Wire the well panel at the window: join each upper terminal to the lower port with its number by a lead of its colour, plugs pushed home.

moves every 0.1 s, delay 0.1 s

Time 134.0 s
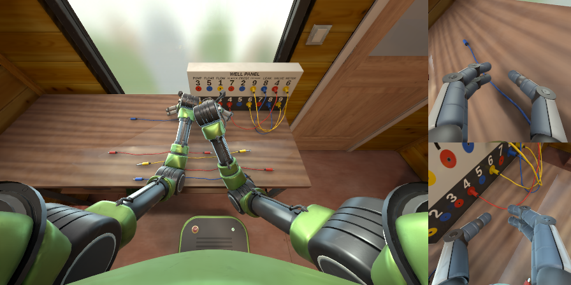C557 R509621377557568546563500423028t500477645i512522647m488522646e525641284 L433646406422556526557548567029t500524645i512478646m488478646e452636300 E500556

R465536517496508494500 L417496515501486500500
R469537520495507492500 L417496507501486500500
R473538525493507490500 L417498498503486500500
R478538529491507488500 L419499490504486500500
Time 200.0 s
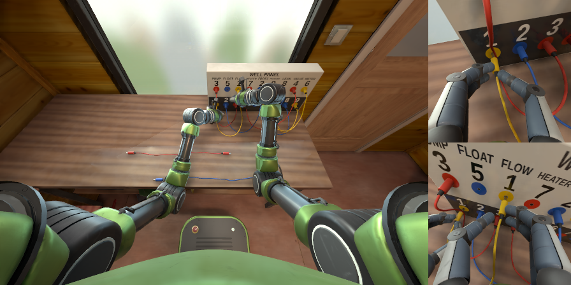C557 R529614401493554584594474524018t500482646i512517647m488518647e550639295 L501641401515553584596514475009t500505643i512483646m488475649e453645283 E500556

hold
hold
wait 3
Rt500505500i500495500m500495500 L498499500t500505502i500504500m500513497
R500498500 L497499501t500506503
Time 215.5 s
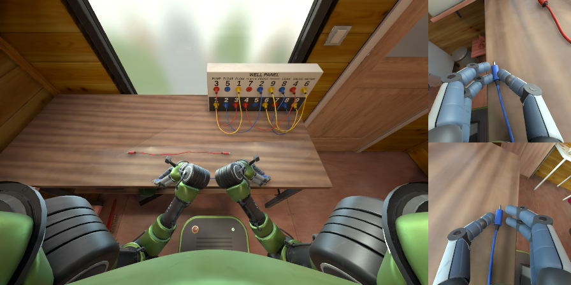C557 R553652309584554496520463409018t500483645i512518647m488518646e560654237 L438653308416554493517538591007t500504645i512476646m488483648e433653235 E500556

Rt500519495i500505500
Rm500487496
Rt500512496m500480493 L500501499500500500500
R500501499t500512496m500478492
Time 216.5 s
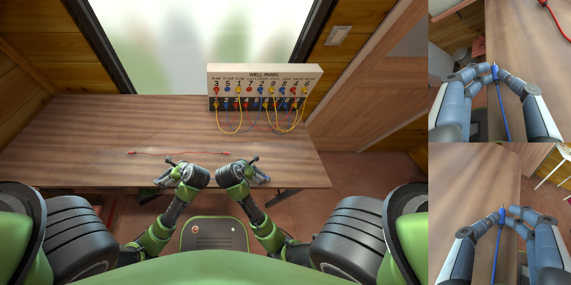C557 R553653310584555496521462410009t500493645i512524647m488514648e559654236 L438653307416554493517538591007t500504645i512476646m488483648e433653235 E500556

R499484503500495500500 L501483504500505500500
R497479507500491500500 L503478507500509500500
R496478510500487500500 L504478510500513500500
R495481512500484499500 L505481512500516500500
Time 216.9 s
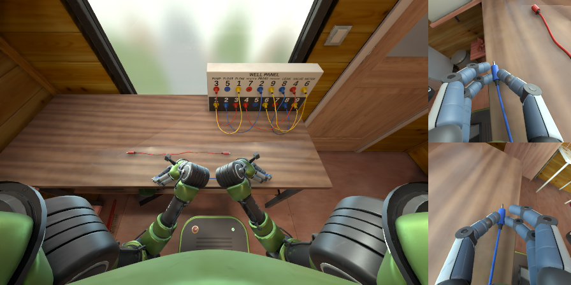C557 R552648311584555501526462411009t500493646i512524647m488514648e559654237 L438648309416554498522538590007t500504645i512476646m488483648e434653236 E500556

R495485512500485499500 L505486512500515500500
R496490509500488500500 L504490510501513500500
R498494506501492500500
hold
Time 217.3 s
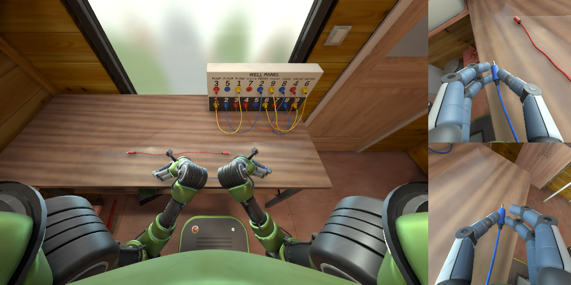C557 R551643315583554514539462416009t500493646i512524647m488514648e558654238 L440644313417554511536538585007t500504645i512476646m488483648e434654236 E500556

hold
hold
R500500499500500500500
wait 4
R500500499
hold
hold
R501500503498499500500 L503497512500499499500
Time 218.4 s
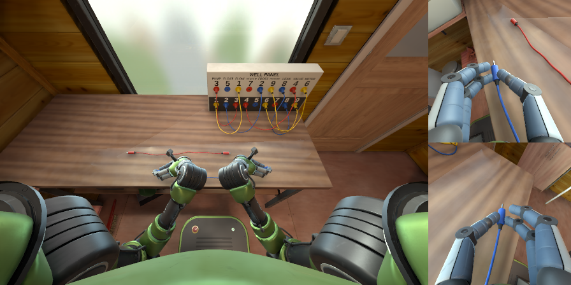C557 R551643316582554516541462417009t500493646i512524647m488514648e559654237 L440643313417554513538538585007t500504645i512476646m488483648e433653236 E500556

R502500510496498500500 L508494525
R504503525490493501500 L520487542500504497500
R507506540485486502500 L533482552500512495500
R508504551483478504500 L544475557500521494500
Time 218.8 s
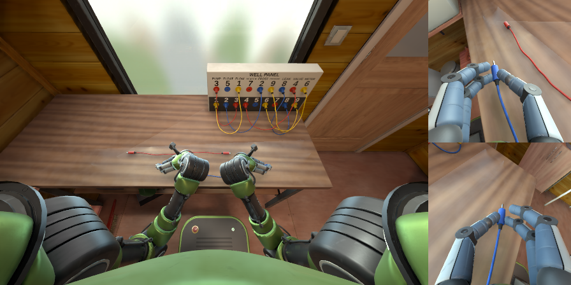C557 R552644320582556516544457421009t500493646i512524647m488514648e557654239 L443641322418556514540537584007t500504645i512476646m488483648e439654242 E500556

R509499556485471506500 L551471557500527494500
R509491555490466507500 L554467554501531495500
R508482552496462508500 L554466551502533497500
R507473547503461507500 L554465549503534498500
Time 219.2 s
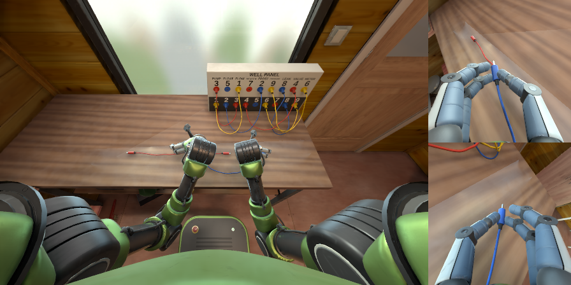C557 R554644338571564530568449447009t500493646i512524647m488514648e550654248 L460632340429561536564534569007t500504645i512476646m488483648e450653257 E500556

R506465543508461505500 L553464548503535499500
R506458540513462503500 L553463549504535500500
R506453538515463501500 L554463549505536501500
R507453538517465500500 L555465551505536502500
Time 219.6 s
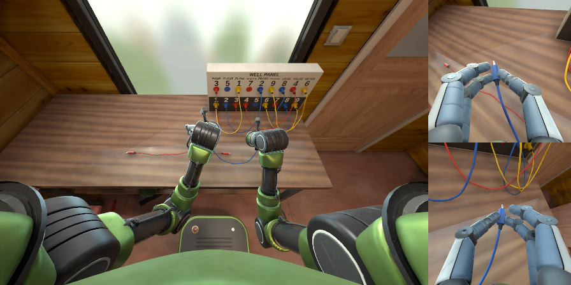C557 R556633353548564560587457477009t500493646i512524647m488514648e550654256 L477621357448559561585532541007t500504645i512476646m488483648e459650270 E500556

R507457539516468499500 L556467552505536503500
R507470544514471499500 L557472554504535503500
R506484550510474499500 L558477556504534504500
R504506558504478501500 L556486558502531504500
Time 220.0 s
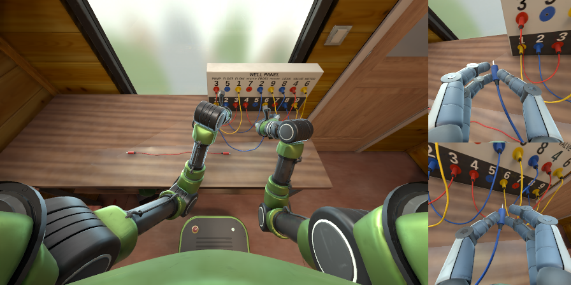C557 R558621367522552582591458502009t500493646i512524647m488514648e554652266 L496611375473555579594534508007t500504645i512476646m488483648e465643282 E500556

R502524564500482502500 L551495558501528503500
R499539567497486503500 L542504553499522502500
R497546564496490503500 L532510546499516501500
R495543554496494502500 L520513536499510501500
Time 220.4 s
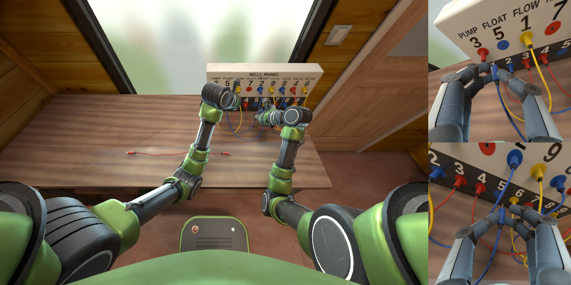C557 R558628387504552585589460520009t500493646i512524647m488514648e558648277 L513609393495554584590538481007t500504645i512476646m488483648e470635295 E500556

R495535542 L511513525
R495522525 L504510514
R497511512
R498504503
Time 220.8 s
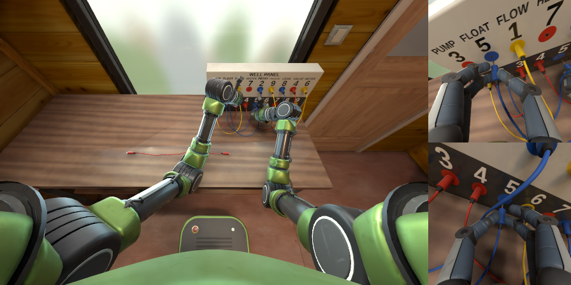C557 R557639401500555584589462525009t500493646i512524647m488514648e559645284 L517613401500554584589539475007t500504645i512476646m488483648e470631299 E500556

hold
hold
hold
hold
hold
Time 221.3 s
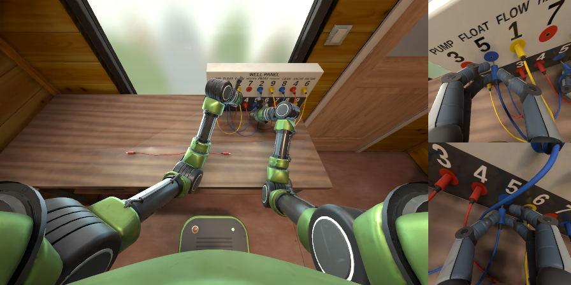C557 R557640401500555584589462524009t500493646i512524647m488514648e559645284 L517613401500554584589539475007t500504645i512476646m488483648e470631300 E500556

hold
hold
hold
R499498499
L498499499
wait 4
R499499503500505500500 L499498502499498500500
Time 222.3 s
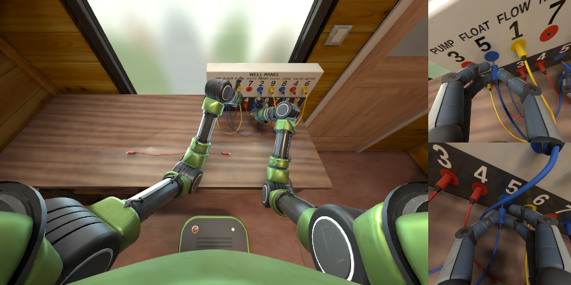C557 R557639401500555584589462524009t500493646i512524647m488514648e559645284 L517614401500554584589539475007t500504645i512476646m488483648e470631300 E500556

R498499507500510500500 L499497504499496500500
R498499510499510500500 L499497507
R498499510 L499499508
R499498512 L499500511
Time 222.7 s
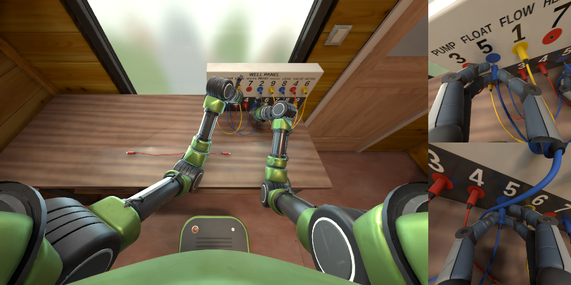C557 R557640403507555583591462517009t500493646i512524647m488514648e558645285 L517613403498555584589538477007t500504645i512476646m488483648e471630301 E500556

R500499513 L499499513
R499499510 L499499510
R499499506
hold
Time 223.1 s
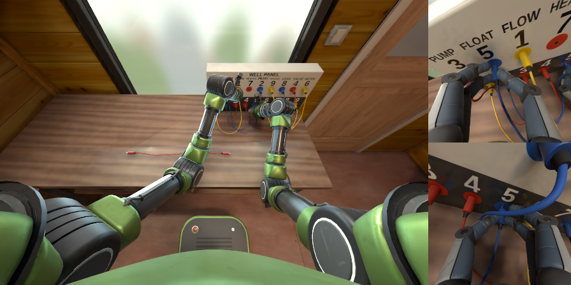C557 R557639407509556583591462516009t500493646i512524647m488513648e558643288 L517613407497555583590538478007t500504645i512476646m488483648e471628303 E500556

hold
hold
hold
Rt500488500i500493500m500504498 Lt500492496m500513495
Rt500486500m500505498 Lt500500501m500501500
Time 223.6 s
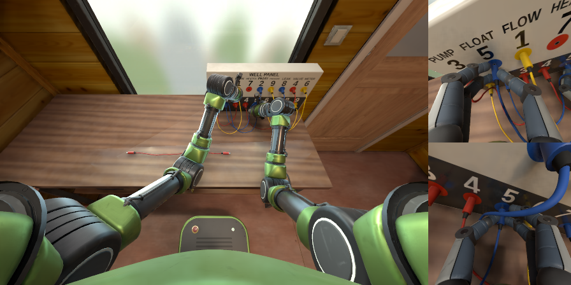C557 R557639408509556583591462516009t500493646i512524647m488513648e558643289 L517613407497555583590538478007t500504645i512476646m488483648e471628304 E500556

R499499501t500486499 Lt500502500i500498500m500499500
Rt500490499 Lt500503500i500497500m500498500
Rm500500501 Lt500503499i500495500m500497500
Rt500498500 Lt500503500i500497500m500496500
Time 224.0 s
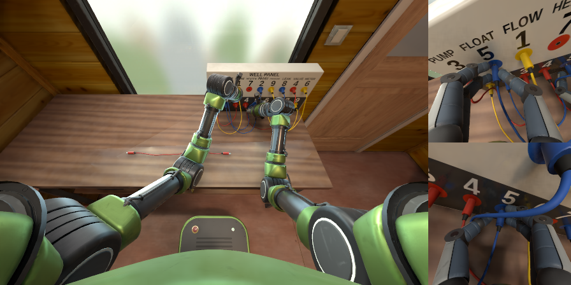C557 R557639408508555583591462516023t500478645i512518647m488518646e558643289 L517613407497555583590538478012t500507646i512474646m488481648e471628303 E500556

Rt500500501 Lt500503500i500501500m500498500
Rt500502501 Lt500510500i500503500m500503499
Rt500503501 Li500505500
Rt500503501 Li500506500m500504499
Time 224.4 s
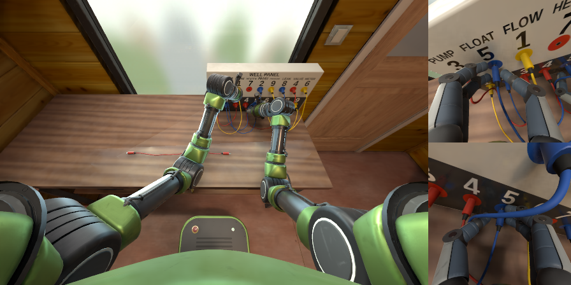C557 R557639408508555583591462516023t500477645i512517647m488517647e558643289 L517613407497555583590538478019t500512646i512473646m488479648e471628303 E500556

Rt500503501 Li500507500
Rt500503500 Li500507500
R500500496501499500500t500503500 L499499497
R500501492501496500500 L497500494500501499500
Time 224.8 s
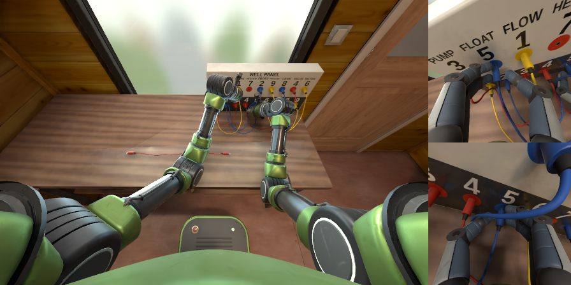C557 R557639408508555583591462516019t500481646i512517647m488517647e558643289 L517613407497555583590538478020t500518646i512480647m488482647e471628303 E500556

R501502488501494500500 L496501490500502499500
R501503486501492500500 L495502488501503500500
R501503487501493500500t500499500 L496502489501503500500
hold
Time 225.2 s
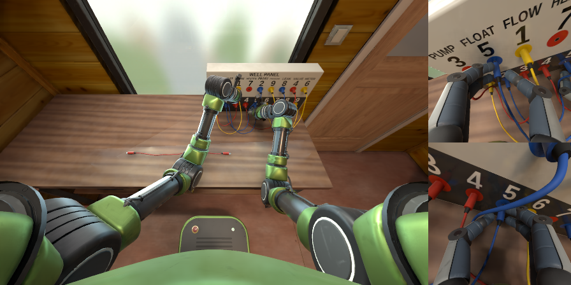C557 R557640405504555584590462521017t500483646i512517647m488517647e559644286 L516614405499555584589538476018t500518646i512483646m488482647e470630302 E500556

hold
hold
hold
hold
R498498499t500506500i500495500m500494500 Lt500495500i500505500m500506499
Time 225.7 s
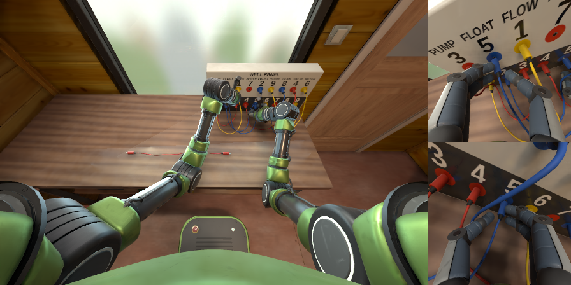C557 R557641403501554584589462524018t500482646i512517647m488517647e559645285 L515614403500554584589538475018t500518646i512483646m488482647e469631300 E500556

hold
Rt500506500i500495500m500494500 Lt500495500i500505500m500506500
Rt500506500i500495500m500494500 Lt500495500i500505500m500505500
Rt500506500i500495500m500494500 Lt500495500i500505500m500505500
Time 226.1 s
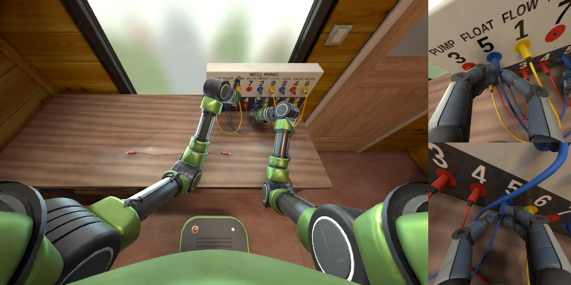C557 R557641403501554584589462524006t500488646i512512647m488511647e559645285 L515614403500554584589538475008t500513646i512488647m488488647e469631300 E500556

Rt500506500i500495500m500494500 Lt500495500i500505500m500506500
Rt500501499i500495500 Lt500495500i500502500m500505500
R499499500t500506497i500496498m500494497 L499499500t500495498i500504498m500504498
R499499501t500516493i500490495m500487494 L500498501t500491496i500507497m500507497
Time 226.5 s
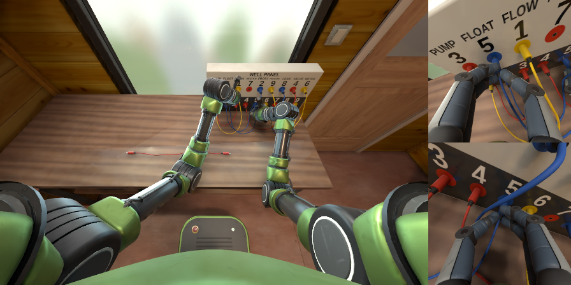C557 R557640403501554584589462524001t500491646i512508647m488508648e559645285 L515614403500554584589538475000t500509646i512491647m488492648e469631301 E500556

R499498504t500523488i500484492m500482491 L500498503i500508497m500508496
R499498512t500519490i500489495m500483492 L500498511t500491496m500509497
R499498520t500518490i500490496m500481491 L499498518t500490495i500505498m500510496
R499498520t500520488i500489494m500480490 L499498519
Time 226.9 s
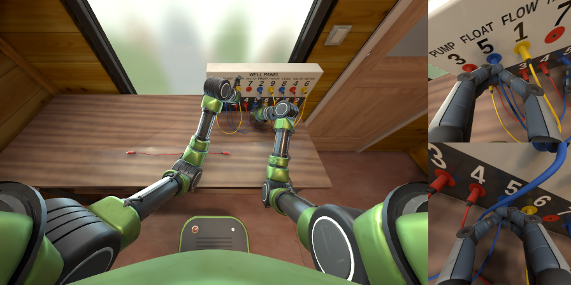C557 R557640404501555584590462524000t500496644i512502644m488508647e559644287 L516614405500555584589538475000t500507645i512497645m488492647e470630302 E500556

Rm500479490 Lt500489495i500504498m500511495
Rt500521488i500489494 Li500505498m500511496
L500499511t500488495m500512496
R499498507 L500499506t500487494i500505498m500512495
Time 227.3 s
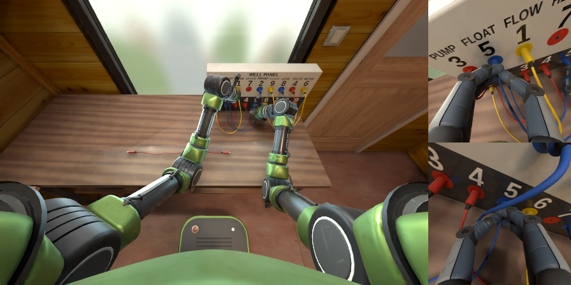C556 R557641407501556583590463524000t500495644i512501643m488507647e559643291 L516614408500556583589538475000t500507645i512499644m488492646e470629305 E500556

R499498502 L500499501
R499498499 L500499498t500485493i500506497m500514495
R499498497 L500499496
Lt500484492i500507496m500515493
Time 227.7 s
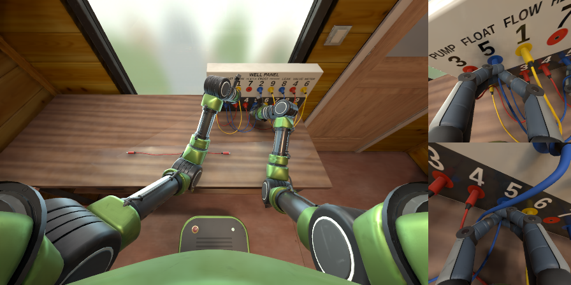C557 R557641405501555584590462523000t500496644i512500643m488507647e559644288 L516614406500555583589538475000t500506644i512499644m488491647e470629303 E500556

L499499497
R499497499 L499499498t500484491i500508496m500517492
Lt500483491i500509496m500518492
Lt500488494i500505498m500514494
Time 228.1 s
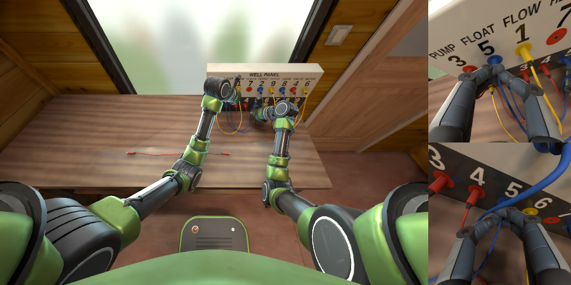C557 R557641404501554584590462524000t500496644i512501643m488507647e559644286 L516614404500555584589538475000t500505644i512499644m488491647e470630301 E500556

Lt500491496i500502499m500511495
hold
Ri500490495m500480490 Lt500491496m500511496
Rt500511493i500497498m500488493 Lt500497498i500497500m500505497
Rt500494499i500511501m500503497 Lt500509501i500487502m500495499
Rt500482501i500520503m500513499 Lt500517501i500481502m500488499
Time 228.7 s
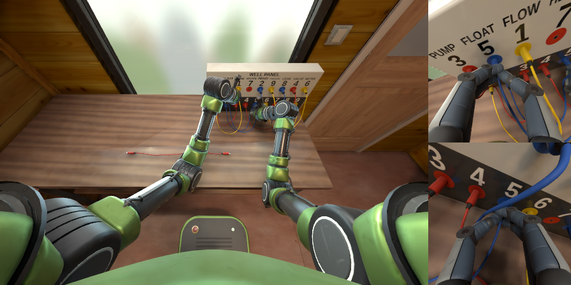C557 R557640404501554584589462524000t500496644i512501644m488508647e559644286 L516614404500554584589538475000t500506644i512497644m488491648e470630301 E500556

Rt500481502i500519503m500515500 Lt500517501i500483502m500487500
Rt500485502i500515502m500513501
Rt500494501i500506501m500506501 Lt500504500m500496500
Rm500501500
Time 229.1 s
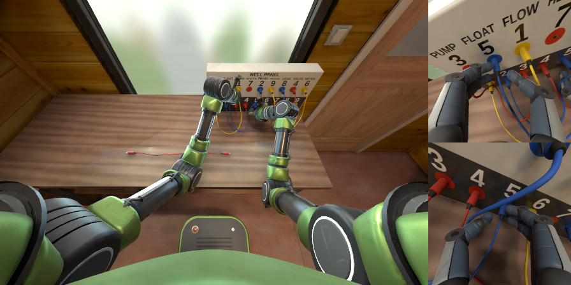C557 R557640404501554584589462524026t500478645i512520646m488521647e559644286 L516614404500554584589538475027t500523645i512479647m488479647e470630301 E500556

R499500499t500499500 L499499499
R499499496 L499499497
R499498493 L499498493
R500491484 L498495488
